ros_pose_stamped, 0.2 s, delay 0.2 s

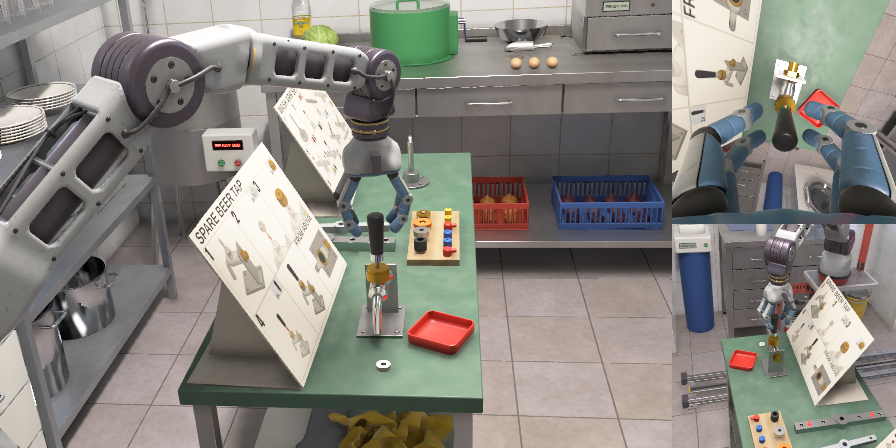R 791 -461 202, 0 1 -100, 24 -97 -1, 45, tips 19 -31 146, 18 31 147, -18 30 146, -18 -31 147. Camera -429 -574 754, 90 13 -41, 11 -99 -7
pose: {position: {x: 0.7910, y: -0.4605, z: 0.2021}, orientation: {x: -0.993, y: -0.118, z: 0.000, w: 0.005}}
gripper: {position: 0.0453}
thumb: {thumb_x: 0.0185, thumb_y: -0.0306, thumb_z: 0.1465}
index: {index_x: 0.0184, index_y: 0.0307, index_z: 0.1465}
middle: {middle_x: -0.0184, middle_y: 0.0302, middle_z: 0.1464}
ring: {ring_x: -0.0184, ring_y: -0.0308, ring_z: 0.1468}

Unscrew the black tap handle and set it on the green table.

pose: {position: {x: 0.7937, y: -0.4734, z: 0.1982}, orientation: {x: -0.936, y: 0.352, z: 0.000, w: 0.002}}
gripper: {position: 0.0454}
thumb: {thumb_x: 0.0182, thumb_y: -0.0309, thumb_z: 0.1472}
index: {index_x: 0.0184, index_y: 0.0308, index_z: 0.1464}
middle: {middle_x: -0.0184, middle_y: 0.0306, middle_z: 0.1471}
ring: {ring_x: -0.0184, ring_y: -0.0307, ring_z: 0.1469}
